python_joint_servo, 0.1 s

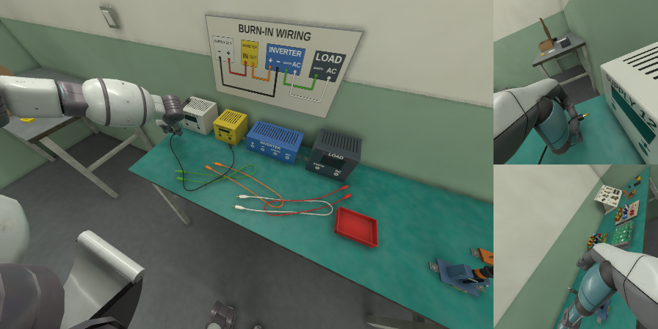R joints -6 10 70 144 71 -58 70, 361 -540 302, 87 45 -19, 43 -89 -13, 119, tips 21 -14 152, 30 130 154, 6 130 155. L joints 119 76 -123 97 -131 76 -45, 641 677 40, 19 2 -98, 8 -100 0, 0, tips 25 -45 133, 27 -70 136, 9 -56 78. Torso joints 467. Base. Head 26 51. Camera 192 33 621, 57 28 -77, 44 -90 0
right.servo_j([-0.113, 0.169, 1.226, 2.518, 1.235, -1.020, 1.221])
right.gripper.move(0.119)
right.move_thumb(0.021, -0.014, 0.152)
right.move_index(0.030, 0.130, 0.154)
right.move_middle(0.006, 0.130, 0.155)
left.servo_j([2.084, 1.319, -2.146, 1.697, -2.292, 1.320, -0.790])
left.gripper.move(0.000)
left.move_thumb(0.025, -0.045, 0.133)
left.move_index(0.027, -0.070, 0.136)
left.move_middle(0.009, -0.056, 0.078)
torso.move(0.467)
base.move(0.000, 0.000, 0.000)
head.move(0.453, 0.886)

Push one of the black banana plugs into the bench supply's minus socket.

left.servo_j([2.082, 1.319, -2.145, 1.695, -2.297, 1.308, -0.792])
left.gripper.move(0.001)
left.move_thumb(0.027, -0.066, 0.121)
left.move_index(0.032, -0.049, 0.122)
